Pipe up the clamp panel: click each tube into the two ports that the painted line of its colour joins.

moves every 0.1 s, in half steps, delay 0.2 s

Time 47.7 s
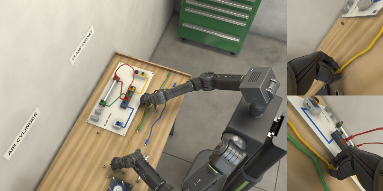C558 R496898480505598519407498536008t512527604i519548605m505548605r492534553l482533548e588848489 L457898379492598483594502465008t513472604i519451606m506451605r492467551l483467546e534844324

R503500501r500500498l500500498
hold
Ri498491497r500500498l500500498 Lr499499498l500499499
R503498501 L503496501
R503494501499500498500 L503492501
R506484501496502501500r500501498l500501499 L506482506503498498500
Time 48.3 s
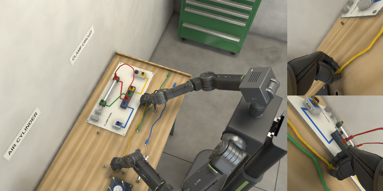C558 R496898480505598519407498536008t512527604i521548605m504548605r492534551l482533545e588848489 L457898379492598483594502465008t513472604i519451606m505451605r492466549l482467544e534844324

R510474501491504501500 L512472514507498496500
R520466501486508504500 L522466526513494494500
R527462501481510508500e521498534 L530462538519492492500
R533462502473514511500t501517494r499501499l500501499e530496545 L541460550527490489500
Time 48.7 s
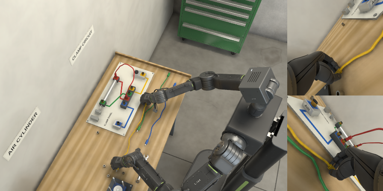C558 R497895480505599516407499537008t512527604i521548606m504547605r492535548l482534544e588847490 L457895380493599485594501466008t513472604i519451606m505451605r491466548l482466544e534843324

R537462502468516514500e538498549 L546460558531488489500
R542466501467518515500e546508544 L551464565535488488500
R543468500466518518500e552516538 L552466566537486490500
R543468500466518518500 L552466566538486492500
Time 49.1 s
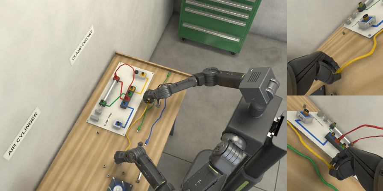C558 R502889480500600501410499544008t512527604i521548606m504547605r491535548l482535543e594847497 L463889388499600499596500472008t513472604i519451606m505451605r491466548l482466544e535843323

R544468502467518520500 L553468565538486492500t501483494r500499499l500499499
R544468502468518521500 L552468566538486492500
R544468502470518523500 L553468565537486494500e511524509
R543468500470520523500 L553468565537488494500
